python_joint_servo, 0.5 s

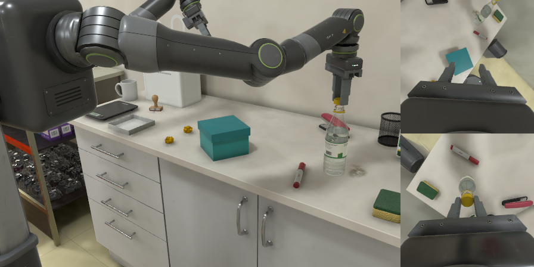R joints 56 51 39 33 -105 -157, 601 -602 235, 1 -1 -100, 74 68 0, 31. L joints 82 -13 46 40 -103 162, 623 -173 369, -5 -54 -84, -88 -38 30, 58. Torso joints 862. Camera -450 -821 571, 77 51 -39, 53 -84 -5
right.servo_j([0.976, 0.882, 0.683, 0.568, -1.841, -2.747])
right.gripper.move(0.031)
left.servo_j([1.423, -0.229, 0.809, 0.697, -1.795, 2.833])
left.gripper.move(0.058)
torso.move(0.862)

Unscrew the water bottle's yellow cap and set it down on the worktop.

right.servo_j([0.995, 0.891, 0.691, 0.566, -1.869, -2.747])
right.gripper.move(0.024)
